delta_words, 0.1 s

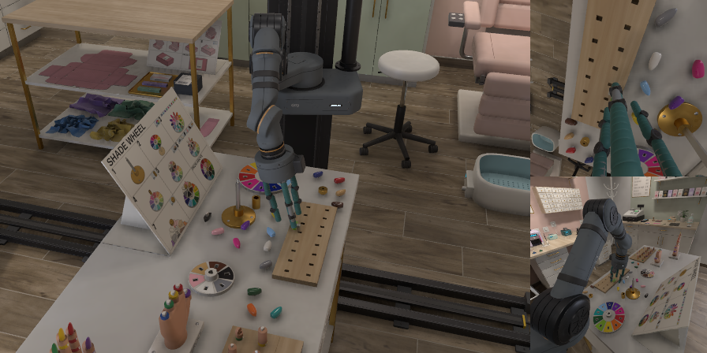R 75 939 1176, 23 97 -6, -69 13 -71, 51. Base. Camera 985, 1 57 82, 100 -1 0

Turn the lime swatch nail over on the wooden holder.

R down 9 near 1 B500500500
